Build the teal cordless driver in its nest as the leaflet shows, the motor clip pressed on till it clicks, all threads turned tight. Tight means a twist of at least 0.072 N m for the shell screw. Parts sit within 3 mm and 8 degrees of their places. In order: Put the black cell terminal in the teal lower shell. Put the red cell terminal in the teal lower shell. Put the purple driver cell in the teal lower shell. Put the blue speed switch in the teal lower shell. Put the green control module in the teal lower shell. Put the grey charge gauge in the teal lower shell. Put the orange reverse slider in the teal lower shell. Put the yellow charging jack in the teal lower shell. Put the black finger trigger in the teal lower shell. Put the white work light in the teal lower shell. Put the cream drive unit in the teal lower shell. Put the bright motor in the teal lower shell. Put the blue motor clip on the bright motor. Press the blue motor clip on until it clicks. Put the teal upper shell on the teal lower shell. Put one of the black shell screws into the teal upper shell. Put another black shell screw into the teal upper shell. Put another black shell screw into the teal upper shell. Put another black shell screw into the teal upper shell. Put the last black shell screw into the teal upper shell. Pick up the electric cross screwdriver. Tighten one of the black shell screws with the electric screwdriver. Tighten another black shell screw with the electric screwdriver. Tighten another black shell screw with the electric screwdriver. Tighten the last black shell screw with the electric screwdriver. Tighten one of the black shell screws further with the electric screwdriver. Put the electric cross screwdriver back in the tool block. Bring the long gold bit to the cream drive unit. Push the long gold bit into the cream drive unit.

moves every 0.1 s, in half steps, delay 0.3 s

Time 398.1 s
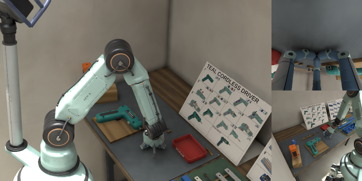C536 R519812572498587550412475540006t500488633i511507632m493504632e485678545

hold
R500498500
R501496502
R501494502i498499499
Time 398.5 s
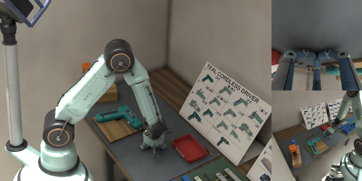C536 R519813572498587550412475540003t500489632i510506632m495503631e486678545

R500490500
R500488500t500501499
R500486500t500504500i497498501m502499501
R500486500t500504501
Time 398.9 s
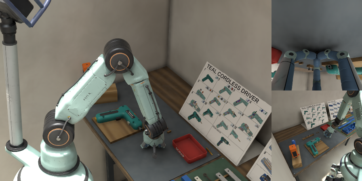C536 R519811572498586550412475540002t500489632i509505631m495503631e485678545

Rt500504501i497498501m502499501
R500498500t500505500i495497500
Rt500503498i496498497m504497497
R500498500t500503497i495497496m505497496
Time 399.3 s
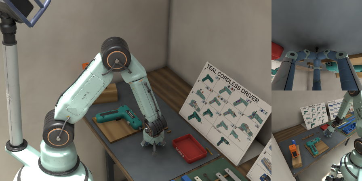C536 R519809572499586550412475541000t500491633i508505633m495503633e483676544

R499492498t500504497
R499486498m505497497
R500484500
R500486500
hold
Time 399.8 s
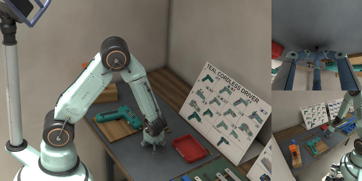C536 R519808572498587550412475540000t500492633i507504634m495504633e482675544

Rt500503498m504497497
hold
Ri496498497
Rt500502498m503498497
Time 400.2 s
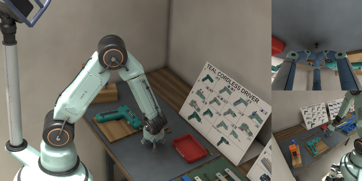C536 R519805572498587550412475540000t500493634i507504634m495504633e480673544

Rt500499498i500500498m500500498
R500504500t500494499i505502499m494503499
R500508500t500492500i507504500m491505500
R502510499t500493500i506503500
R502510499m495503501
R500510500t500499500i501501500
R500510500
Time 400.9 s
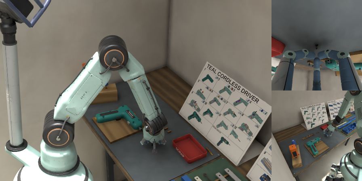C536 R519806572498586550412475540011t500486633i512506633m489507632e480674544

R499510498t500501500m501499500
R499510498
R500510500
R500508500
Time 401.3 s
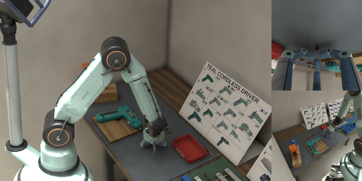C536 R519809572498586550412475540016t500484633i514507633m486509633e482675544

R500504500
R500502500
hold
hold
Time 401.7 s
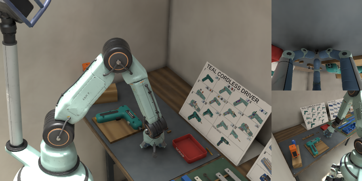C536 R519810571498586550412475540015t500485633i514508633m487508633e484677544

hold
R500502500
R500504500
R500506500
R500508500
R500508500
R500508500
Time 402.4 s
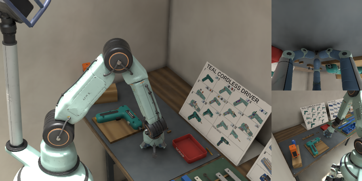C536 R519811571498586550412475540015t500485633i514508633m487508633e484677544

R500500500
hold
hold
hold
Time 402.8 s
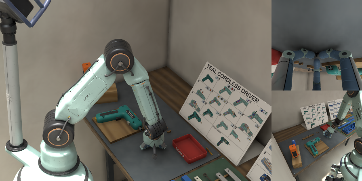C536 R519812571498586550412475540014t500485632i513508632m487508633e486678544

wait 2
Rt500501500i499500500m501499500
Rt500505500i496498500m504497500
R499500498m505497500
Rt500505500i496497500
Rt500502500i496497500m505497500
Rt500499500i500500499m505497500
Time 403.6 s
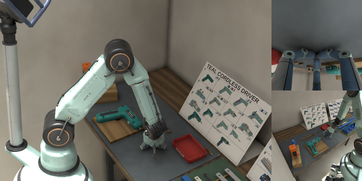C536 R519812571498586550412475540012t500486632i513507633m488507633e485678544

R500502500t500500499i499499499m501500499
Rt500503498i497498497m502499497
Rt500504498i496497498m502499497
hold
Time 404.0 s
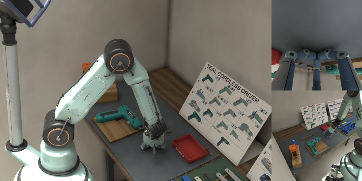C536 R519812571498586550412475540003t500489633i509506633m494503633e485678544

hold
hold
R500500500i498497498
R500498500
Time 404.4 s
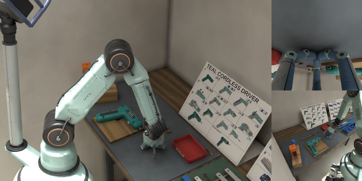C536 R519812571498586550412475540002t500490632i508506632m495503631e485678544

R500494500
R500490500
R500488500i497498498
R500484500
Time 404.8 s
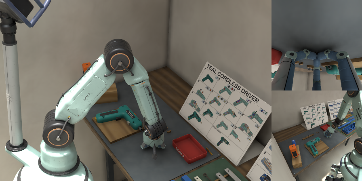C536 R519812571498586550412475540001t500491632i508505632m495503631e485678544

R500484500t500504501i497498501m502499501
R500490500
Rt500504501i496498501
Rt500502498i497498498m503498498
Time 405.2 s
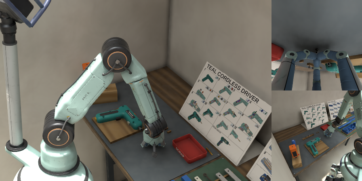C536 R519809571499586550412475540000t500491632i508504632m494503631e483676544

Rt500503497i496498497m504497497
Rt500500498i499499497m501499498
R501502502t500497499i502501499m497501499
R500506504500502500500t500495499i503502499m495503499
R500506504500504500500
R500506504t500498500i502502500
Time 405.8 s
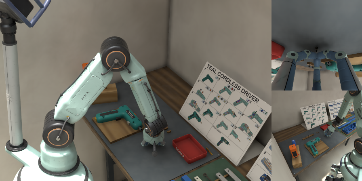C536 R519808571498586550412475540000t500492633i508504633m494504633e482675544

R500508504500502500500
R501508502
R501508502
hold
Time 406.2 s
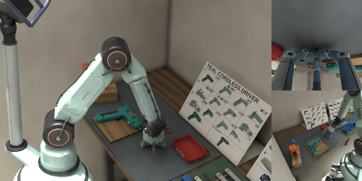C536 R519809572499586550413475542008t500487633i510506633m490506632e483676544

R500502500
hold
hold
hold
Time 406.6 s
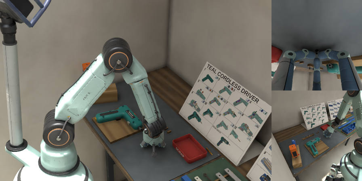C536 R519811572500586550413475543009t500488633i511506633m489507632e484677545

R500504500
R500506500
R500508500
R500510500
R500510500
R500500500
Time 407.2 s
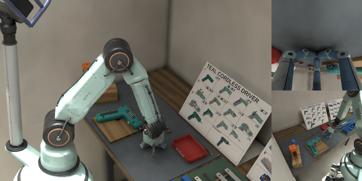C536 R520812572500586550413475542009t500488633i511506633m489507632e485677545

hold
hold
hold
hold
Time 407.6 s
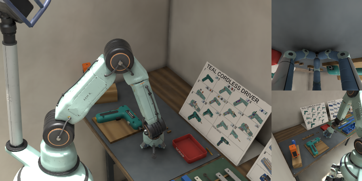C536 R520812572500587550413475542008t500488632i510507632m489507632e485678545

hold
Rt500505500i497497500m504498500
Ri496497500
Rt500505500m504497500
Rt500501500i500499500m504497500
Ri499499499m502498500
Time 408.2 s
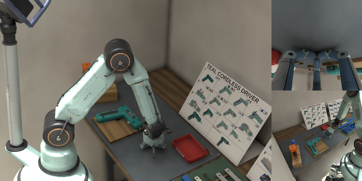C536 R520812572500586550413475542007t500489633i510506633m490506632e485678545

Rt500503498i496498497m502499498
Rt500503498
hold
Rm502498498
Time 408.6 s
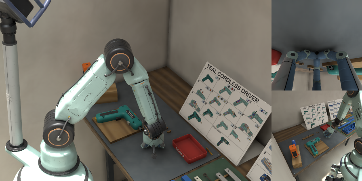C536 R520812572500586550413475543001t500492633i508505633m494504633e485678545

R499502503i497497498
hold
hold
hold
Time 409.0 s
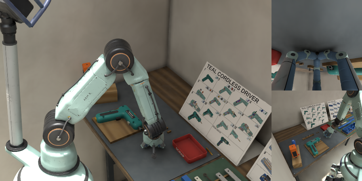C536 R520813572500586550413475543001t500492633i507505633m493504632e485678545

hold
hold
hold
R500498500
hold
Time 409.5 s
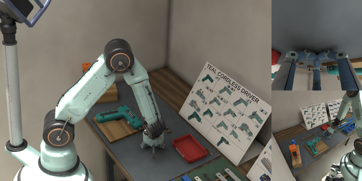C536 R519813573500587550413475542000t500492633i507505633m493504632e485678545

R500494500
R500490500
R500486500
R500484500
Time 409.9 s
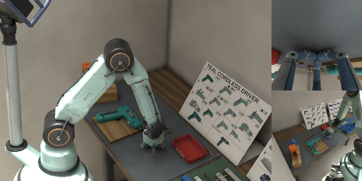C536 R519812573500586550413475542000t500492633i507505633m493504632e485678545

R500484500
R500484500
R500484500
R500484500
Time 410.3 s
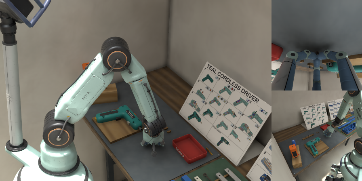C536 R519809573500586550413475543000t500492633i507505633m493504632e483676545

R500488500
R500490500
R500492500
R500494500
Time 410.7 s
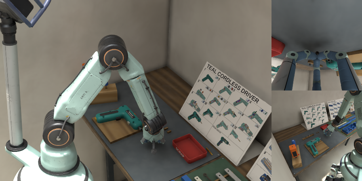C536 R519806573500587550413475542000t500492633i507505633m493504632e480674544

Ri497496497
hold
hold
R501500502499492496500
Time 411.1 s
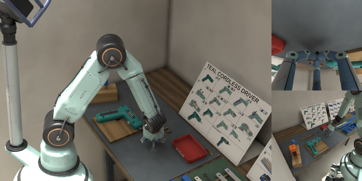C536 R519804573500587550413475543000t500492633i507505633m493504632e479673544

R504500505498482490500
R508498510497468482500
R509498512495454476500
R512498515496444472500
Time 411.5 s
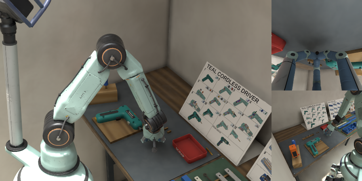C536 R520804573499587550411477539000t500492633i507505633m493504632e478673544

R513498517497436469500
R513498517496434467500
R513496517496432467500
R513496517497432469500
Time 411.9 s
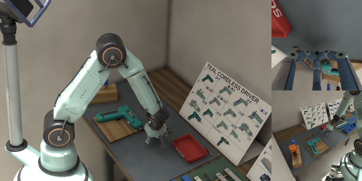C536 R522804576498588547400495504000t500492633i507505633m493504632e478673546

R511498517497432471500
R513496517497432471500
R513496517497432471500
R513498517497432471500
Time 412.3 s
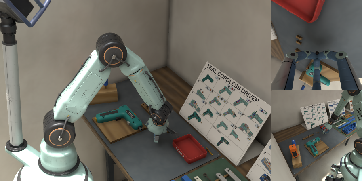C536 R524803579496590543413518454000t500492633i507505633m493504632e479674548

R513500517498432473500
R511500517499430475500
R513500517499432475500
R513502517499430475500
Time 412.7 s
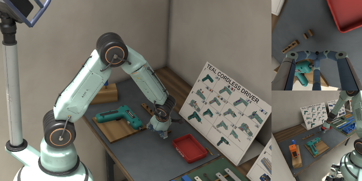C536 R527803582494592539453532418000t500492633i507505633m493504632e479675550

R513504517500430477500
R513504517500430478500
R513504517500430478500
R513504517500430478500
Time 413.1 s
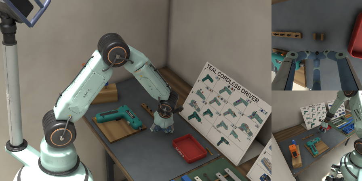C536 R530803586492594534508535407000t500492633i507505633m493504632e480676553

R513504517501428480500
R511506517501428480500
R512506519504428481500
R513504518504430481500
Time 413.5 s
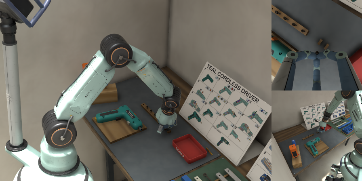C536 R533804589490595529559530425000t500492633i507505633m493504632e482679556

R512504515502434484500
R509504514501442487500
R509504512503452490500
R507502508502466493500
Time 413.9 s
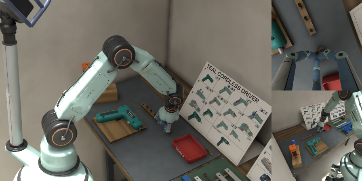C536 R535805593488596525593520468000t500492633i507505633m493504632e485682558

R504502505500478496500
R501500502501490497500
hold
hold
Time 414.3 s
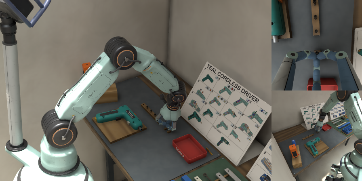C536 R537806595487597522599514500000t500492633i507505633m493504632e486684560

hold
R499502503
R497502508
R492506514
R491510516
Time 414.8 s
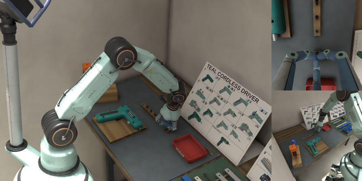C536 R537806595487597522599513502000t500492633i507505633m493504632e486684560

R492514514
R495518508
R497516503
R498512501
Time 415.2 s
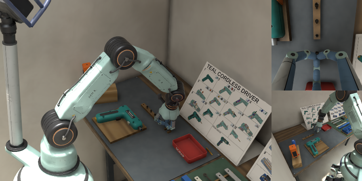C536 R536808598487597522599513503000t500492633i507505633m493504632e486685562

R500506500
hold
hold
hold
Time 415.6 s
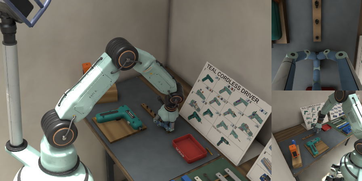C536 R535811599487597522599513502000t500492633i507505633m493504632e487686563

hold
R500502500
R500504500
R500504500
R500500500
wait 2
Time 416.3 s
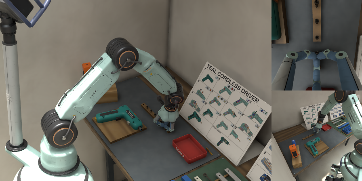C536 R535811599487597522599513502000t500492633i508505633m494503632e487687563

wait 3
R500498500500498500500
hold
hold
R501500497
hold
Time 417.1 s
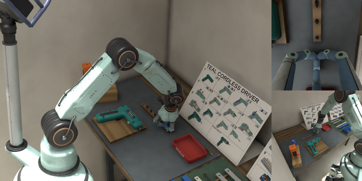C536 R535811599487597522599513503000t500492633i508505633m494504632e487687563

R501500497
R503500497
R503500497
R503500497
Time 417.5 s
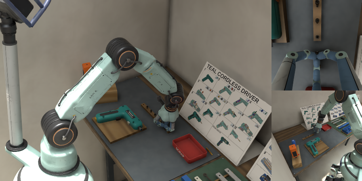C536 R535811599487597522599513503000t500492633i508505633m494504632e487687563

hold
R501500497
R500500496
hold
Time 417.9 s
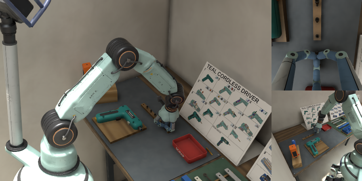C536 R536811598487597522599513503001t500492633i508504633m494503632e488687563

R503500497
hold
hold
hold
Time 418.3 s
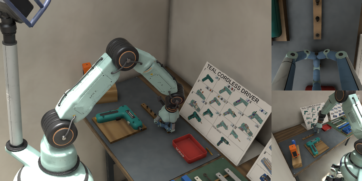C536 R536811598487597522599513503001t500491633i508504633m494503632e488687562

hold
hold
R501500497
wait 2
R501500497
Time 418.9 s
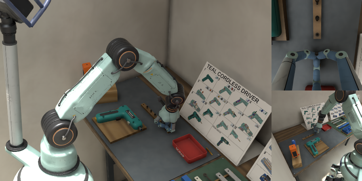C536 R536811597487597522599513503001t500491633i508504633m494503632e488687562

hold
hold
R502500499
hold
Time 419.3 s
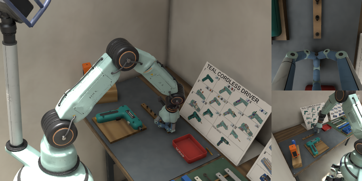C536 R536811597487597522599513503001t500491633i509504633m494503632e488687562

hold
R501500497
hold
R503500497
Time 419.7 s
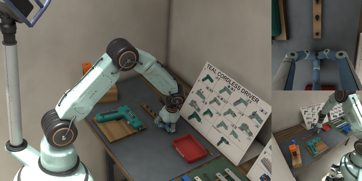C536 R536811597487597522599513503001t500491634i509504633m494503632e488687562

hold
hold
hold
hold
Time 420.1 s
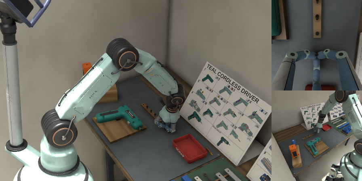C536 R536811597487597522599513503001t500491634i509504633m494503632e488687562

R501502497
hold
R501502497
hold
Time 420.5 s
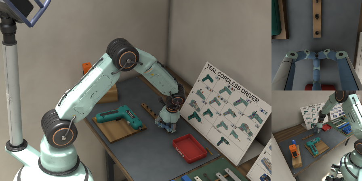C536 R536811597487597522599513503001t500491634i509505633m494503632e488687562

hold
R502502499
hold
Ri495498497
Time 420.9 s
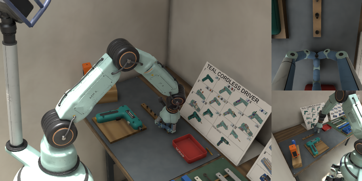C536 R537811596487597522599513503001t500491634i509505633m494503632e488687562

hold
hold
R500500500
hold
